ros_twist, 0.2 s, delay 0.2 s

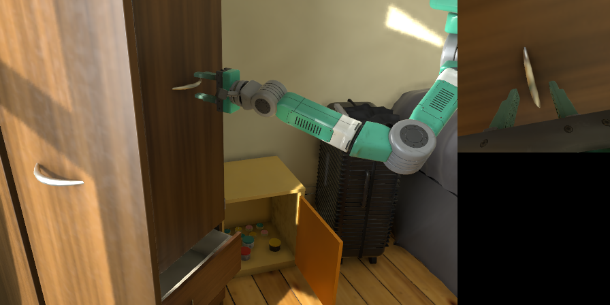R 683 -218 1001, 66 -75 0, 0 0 100, 50. Base. Camera 900 922 1333, -23 -88 -42, -97 26 -1

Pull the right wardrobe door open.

twist: {linear: {x: 0.003, y: -0.004, z: 0.000}, angular: {x: 0.00, y: 0.00, z: 0.00}}
gripper: {position: 0.050}
cmd_vel: {linear: {x: 0.000, y: 0.000}, angular: {z: 0.00}}
